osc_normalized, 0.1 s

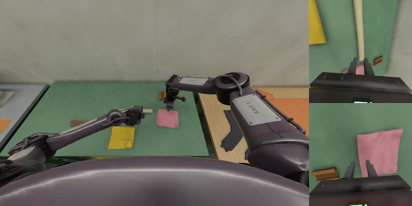R 555 -113 936, 0 0 -100, -99 15 0, 34. L 472 95 1000, 56 -11 -82, 80 -16 57, 20. Base. Head 0 56. Camera 129 2 1643, 55 0 -83, 0 -100 0

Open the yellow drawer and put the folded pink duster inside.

[-0.001, 0.001, -0.003, 0.000, 0.000, 0.000, 0.39, -0.002, -0.002, 0.001, 0.000, 0.000, 0.000, 0.64, 0.000, 0.000, 0.000, 0.000, 0.000]
